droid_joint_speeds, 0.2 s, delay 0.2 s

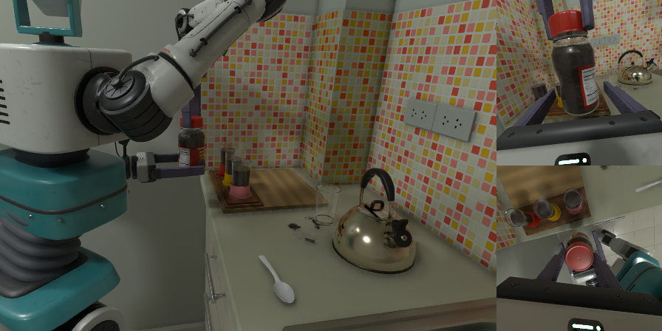R joints 134 22 -114 101 -50 81 137, 396 -77 257, -1 0 -100, -95 -32 2, 64. L joints 23 31 -77 126 131 41 76, 405 -86 130, 74 -68 0, -68 -74 0, 118. Torso joints 388. Base. Camera -332 -654 437, 84 45 -32, 48 -87 5

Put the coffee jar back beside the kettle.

[0.11, 0.36, 0.06, -0.08, -0.03, 0.38, -0.50, 0.58, 0.00, 0.00, 0.00, 0.00, 0.00, 0.00, 0.00, 0.08, 0.000, 0.000, 0.000, 0.00]
